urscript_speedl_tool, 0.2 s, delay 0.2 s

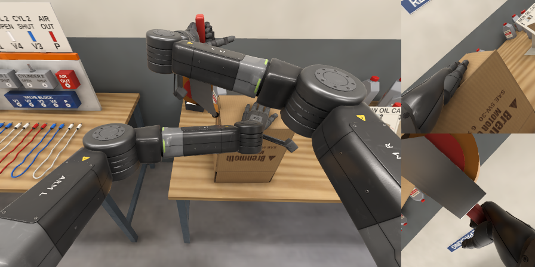R 65 175 557, 92 0 39, -38 20 90, 10, tips 4 15 126, 20 41 65, 6 40 64, -10 34 62, -20 33 61. L 200 448 476, 17 90 39, -36 43 -83, 30, tips 56 -104 74, 27 -143 97, 5 -153 102, -17 -145 97, -40 -123 85. Base. Head 0 43. Camera 1482, 0 69 72, 100 0 0

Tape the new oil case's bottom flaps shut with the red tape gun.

speedl(in_tool([0.010, -0.032, 0.075, -0.06, 0.35, 0.17]), a=5) # right
rq_move(237) # right
set_thumb([0.000, 0.000, 0.000]) # right
set_index([0.000, 0.000, 0.000]) # right
set_middle([0.000, 0.000, 0.000]) # right
set_ring([0.000, 0.000, 0.000]) # right
set_little([0.000, 0.000, 0.000]) # right
speedl(in_tool([0.000, 0.000, 0.000, 0.00, 0.00, 0.00]), a=5) # left
rq_move(216) # left
set_thumb([0.000, 0.000, 0.000]) # left
set_index([0.000, 0.000, 0.000]) # left
set_middle([0.000, 0.000, 0.000]) # left
set_ring([0.000, 0.005, 0.004]) # left
set_little([0.000, 0.000, 0.000]) # left
set_base([0.000, 0.000, 0.00])
set_head([0.00, 0.00])
